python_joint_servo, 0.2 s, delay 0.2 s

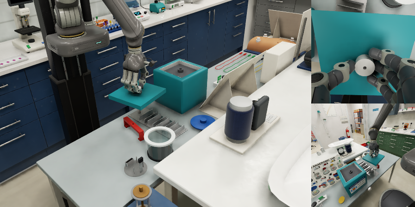R joints 14 34 34 125 -49 36 115, 474 110 229, 1 -2 -100, 26 -96 2, 35, tips 0 -27 176, 30 19 177, 0 31 179, -30 20 177. Torso joints 918. Camera 1503 -563 868, -68 52 -52, 62 78 -4
arm.servo_j([0.247, 0.591, 0.589, 2.188, -0.852, 0.636, 2.014])
arm.gripper.move(0.035)
arm.move_thumb(0.000, -0.027, 0.176)
arm.move_index(0.030, 0.019, 0.177)
arm.move_middle(0.000, 0.031, 0.179)
arm.move_ring(-0.030, 0.020, 0.177)
torso.move(0.918)

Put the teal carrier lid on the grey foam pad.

arm.servo_j([0.108, 0.545, 0.681, 2.121, -0.791, 0.777, 2.135])
arm.gripper.move(0.020)
arm.move_thumb(0.000, -0.021, 0.174)
arm.move_index(0.030, 0.020, 0.177)
arm.move_middle(0.000, 0.017, 0.175)
arm.move_ring(-0.030, 0.021, 0.177)
